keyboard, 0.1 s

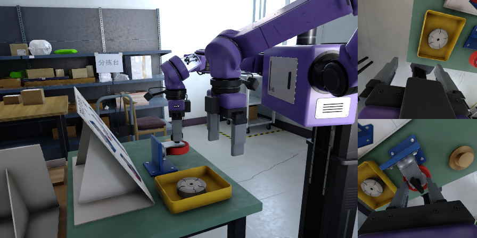R -16 278 802, -1 100 0, -6 0 100, 46. L 102 222 574, 0 100 0, -38 -1 92, 94. Camera 385, -1 27 96, 100 3 0

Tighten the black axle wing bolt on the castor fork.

-
